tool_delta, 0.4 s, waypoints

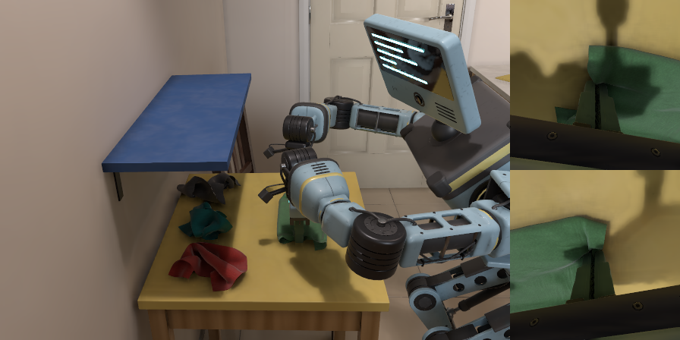R 93 701 1252, -1 100 -6, 6 6 100, 2. L 79 701 1052, -1 100 5, 5 -5 100, 3. Base. Camera 715, -2 44 90, 100 5 0

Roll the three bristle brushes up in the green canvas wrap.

R501500498498500500501 L500500499503500500501 B500500500
